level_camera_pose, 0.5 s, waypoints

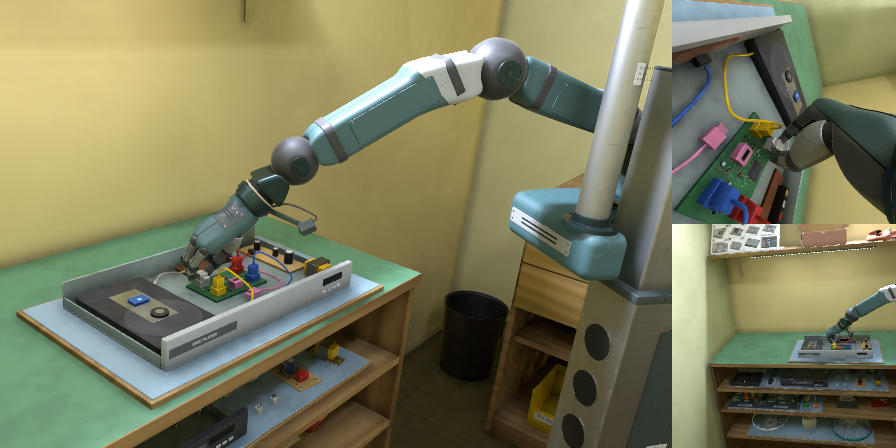R -173 446 962, -34 88 33, -66 2 -75, 5, tips 15 33 124, 15 61 125, 6 43 70. Base. Camera 490, 3 33 94, 99 -10 0
R457612491466588533434502425005t500500500i500500500m500500500 B500500500

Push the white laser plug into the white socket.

R454610493461585535436502423001t501504499i501496499
